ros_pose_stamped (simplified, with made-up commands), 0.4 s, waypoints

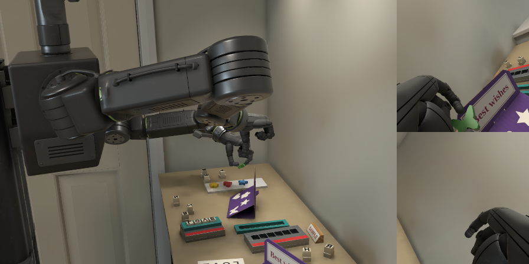R 507 -51 1052, 35 13 -93, 87 31 37, 40, tips 13 3 97, 13 76 98, 5 37 62, -9 34 56, -18 33 50. L 554 176 912, 10 -43 -90, -62 68 -39, 14, tips 15 -21 91, 15 -57 92, 5 -38 53, -9 -36 47, -18 -35 43. Base. Camera 60 -1019 1408, 27 92 -28, 95 -30 -4
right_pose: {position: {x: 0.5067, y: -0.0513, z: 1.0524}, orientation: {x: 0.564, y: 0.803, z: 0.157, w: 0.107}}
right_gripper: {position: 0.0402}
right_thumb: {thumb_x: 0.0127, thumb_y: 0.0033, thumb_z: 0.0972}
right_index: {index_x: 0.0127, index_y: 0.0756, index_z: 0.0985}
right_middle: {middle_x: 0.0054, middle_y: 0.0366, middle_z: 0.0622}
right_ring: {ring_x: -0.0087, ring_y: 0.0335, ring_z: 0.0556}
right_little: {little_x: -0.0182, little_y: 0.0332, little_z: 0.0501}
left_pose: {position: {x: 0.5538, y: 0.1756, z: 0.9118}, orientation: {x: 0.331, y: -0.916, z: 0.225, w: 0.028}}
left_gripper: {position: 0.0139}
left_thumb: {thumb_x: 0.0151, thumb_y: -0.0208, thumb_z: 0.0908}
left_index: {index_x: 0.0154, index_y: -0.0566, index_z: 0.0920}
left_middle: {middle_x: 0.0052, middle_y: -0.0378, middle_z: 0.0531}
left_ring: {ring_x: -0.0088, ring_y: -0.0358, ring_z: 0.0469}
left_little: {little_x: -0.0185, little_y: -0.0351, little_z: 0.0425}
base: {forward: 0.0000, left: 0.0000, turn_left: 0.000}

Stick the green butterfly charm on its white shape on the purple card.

right_pose: {position: {x: 0.5067, y: -0.0517, z: 1.0524}, orientation: {x: 0.565, y: 0.803, z: 0.157, w: 0.108}}
right_gripper: {position: 0.0399}
right_thumb: {thumb_x: 0.0124, thumb_y: 0.0034, thumb_z: 0.0978}
right_middle: {middle_x: 0.0054, middle_y: 0.0369, middle_z: 0.0621}
right_ring: {ring_x: -0.0088, ring_y: 0.0334, ring_z: 0.0556}
right_little: {little_x: -0.0180, little_y: 0.0332, little_z: 0.0502}
left_pose: {position: {x: 0.4853, y: 0.0994, z: 0.8569}, orientation: {x: 0.513, y: -0.835, z: 0.199, w: 0.016}}
left_gripper: {position: 0.0000}
left_thumb: {thumb_x: 0.0157, thumb_y: -0.0287, thumb_z: 0.0869}
left_index: {index_x: 0.0164, index_y: -0.0473, index_z: 0.0882}
left_ring: {ring_x: -0.0090, ring_y: -0.0360, ring_z: 0.0468}
left_little: {little_x: -0.0182, little_y: -0.0351, little_z: 0.0425}
base: {forward: -0.0002, left: 0.0003, turn_left: 0.000}
